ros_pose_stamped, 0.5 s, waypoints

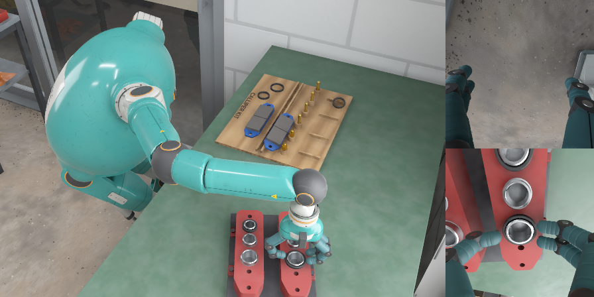R 445 -673 907, 0 -1 -100, 99 -13 0, 44, tips 0 -32 128, 12 29 130, -12 29 130. L 85 353 217, 0 0 -100, 0 -100 0, 126, tips 0 75 145, 12 -74 147, -12 -74 147. Base. Camera 242 -1273 1812, 5 73 -68, 100 -7 0
right_pose: {position: {x: 0.4453, y: -0.6727, z: 0.9075}, orientation: {x: 0.752, y: 0.659, z: -0.004, w: 0.002}}
right_gripper: {position: 0.0439}
right_thumb: {thumb_x: 0.0000, thumb_y: -0.0320, thumb_z: 0.1278}
right_index: {index_x: 0.0115, index_y: 0.0289, index_z: 0.1296}
right_middle: {middle_x: -0.0115, middle_y: 0.0292, middle_z: 0.1296}
left_pose: {position: {x: 0.0853, y: 0.3534, z: 0.2172}, orientation: {x: -1.000, y: 0.000, z: 0.001, w: 0.002}}
left_gripper: {position: 0.1261}
left_thumb: {thumb_x: 0.0000, thumb_y: 0.0751, thumb_z: 0.1454}
left_index: {index_x: 0.0115, index_y: -0.0741, index_z: 0.1465}
left_middle: {middle_x: -0.0115, middle_y: -0.0741, middle_z: 0.1465}
base: {forward: 0.0000, left: 0.0000, turn_left: 0.000}

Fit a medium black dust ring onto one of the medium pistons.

right_pose: {position: {x: 0.4477, y: -0.6050, z: 0.9384}, orientation: {x: 0.752, y: 0.659, z: 0.000, w: 0.000}}
right_gripper: {position: 0.0480}
right_thumb: {thumb_x: 0.0000, thumb_y: -0.0333, thumb_z: 0.1290}
right_index: {index_x: 0.0115, index_y: 0.0313, index_z: 0.1306}
right_middle: {middle_x: -0.0115, middle_y: 0.0315, middle_z: 0.1306}
left_pose: {position: {x: 0.0851, y: 0.3535, z: 0.2171}, orientation: {x: -1.000, y: 0.000, z: 0.001, w: 0.002}}
